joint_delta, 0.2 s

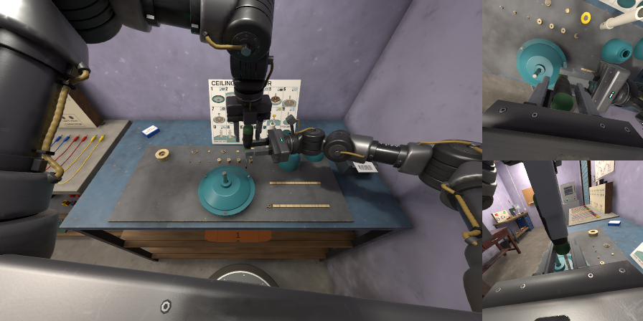R joints 78 34 -99 100 1 34 -108, 492 22 213, -19 98 -6, 98 19 0, 26. L joints 124 3 -109 94 -70 32 12, 497 25 260, 0 -1 -100, 19 -98 1, 50. Torso joints 695. Base. Head 6 50. Camera 127 8 587, 64 6 -77, 10 -100 0

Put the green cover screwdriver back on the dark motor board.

R500500500500500500500474 L496503465442498515431500 B500500500
